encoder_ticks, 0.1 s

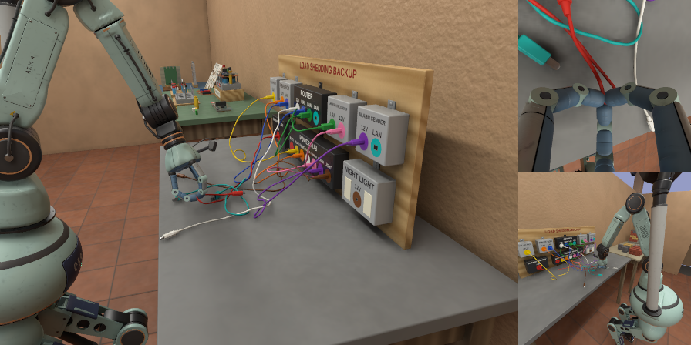R joints -18 10 135 110 -35 16, 362 -5 36, 29 -42 -86, -48 -84 25, 1, tips 0 -9 133, 8 4 134, -8 4 134. Torso joints 171. Base. Camera 319 -869 424, 22 91 -35, 97 -25 -4
1849,2165,3589,3304,1654,2233,1,0,-9,133,8,4,134,-8,4,134,171,0,0,2048

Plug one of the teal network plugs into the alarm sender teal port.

1862,2176,3623,3261,1662,2310,0,0,-3,130,0,0,128,1,-1,128,171,0,0,2048
